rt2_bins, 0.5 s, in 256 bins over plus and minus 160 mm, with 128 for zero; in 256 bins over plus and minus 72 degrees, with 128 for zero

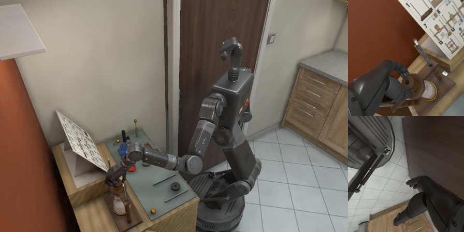R 91 -196 717, -81 -41 -42, 54 -26 -80, 96, tips 15 -12 123, 21 106 124, 4 106 125, -13 107 122, -28 104 102. L 262 747 1021, 0 0 -100, -66 -75 0, 38, tips 15 -20 124, 24 -72 126, 6 -73 125, -10 -43 56, -22 -41 51. Base. Camera -422 1314 2055, 42 -68 -59, -85 -53 0

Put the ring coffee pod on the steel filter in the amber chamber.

0 128 128 128 128 128 128 0 128 128 128 128 128 128 128 128 128 128 128 128 128 128 128 128 128 134 128 128 128 148 127 139 130 129 123 129 128 122 130 128 128 128 128 128 128 128 128 128
